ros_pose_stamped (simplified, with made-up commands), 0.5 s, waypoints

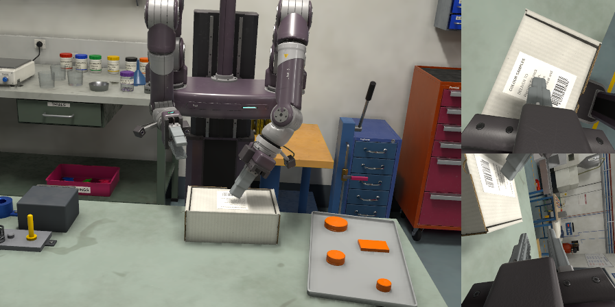R 412 -132 183, 93 27 -24, 25 0 97, 30. L 509 13 108, 9 -51 -86, -98 -19 0, 0. Base. Camera 1756 -102 657, -94 7 -34, 6 100 5
right_pose: {position: {x: 0.4117, y: -0.1316, z: 0.1834}, orientation: {x: 0.493, y: 0.613, z: 0.507, w: 0.353}}
right_gripper: {position: 0.0302}
left_pose: {position: {x: 0.5089, y: 0.0134, z: 0.1084}, orientation: {x: 0.743, y: -0.614, z: 0.204, w: 0.172}}
left_gripper: {position: 0.0000}
base: {forward: 0.0000, left: 0.0000, turn_left: 0.000}

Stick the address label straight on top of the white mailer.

right_pose: {position: {x: 0.4127, y: -0.1487, z: 0.1926}, orientation: {x: 0.492, y: 0.613, z: 0.508, w: 0.353}}
left_pose: {position: {x: 0.5045, y: 0.0135, z: 0.0940}, orientation: {x: 0.742, y: -0.615, z: 0.202, w: 0.173}}
left_gripper: {position: 0.0003}
base: {forward: -0.0001, left: 0.0000, turn_left: 0.000}
